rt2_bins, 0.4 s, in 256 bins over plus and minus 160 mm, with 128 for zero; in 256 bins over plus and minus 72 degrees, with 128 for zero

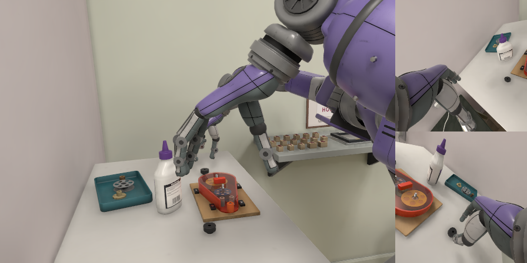R 490 -225 958, 0 0 -100, 95 31 1, 22, tips 15 21 124, 15 73 125, 7 43 74, -10 40 66. L 458 285 1108, 0 0 -100, -98 20 0, 96, tips 15 12 123, 21 -106 124, 4 -106 125, -13 -107 122. Base. Camera 491 721 1261, 1 -97 -23, -100 0 -5

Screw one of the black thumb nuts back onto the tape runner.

0 128 128 103 128 128 128 196 128 128 128 128 128 128 128 128 128 128 128 128 128 128 128 128 128 128 0 128 128 128 128 128 128 128 128 128 128 128 128 128 128 128
